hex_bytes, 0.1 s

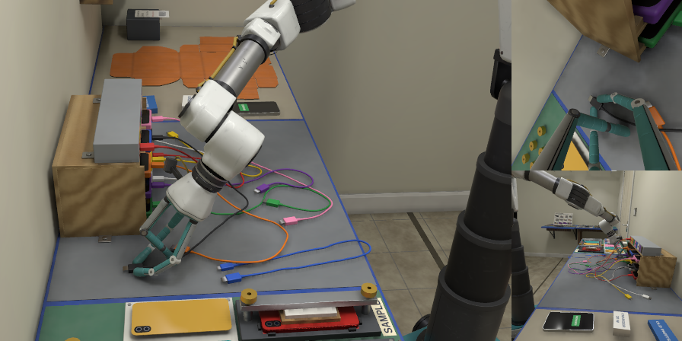R -171 736 913, -57 81 -12, 80 58 16, 39, tips 0 53 154, 12 0 198, -12 0 198. Base. Camera 1596, 3 50 86, 100 -5 0

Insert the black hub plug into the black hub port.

7FC7EB7C07FA812805DCF800800800800800800800800800800800800
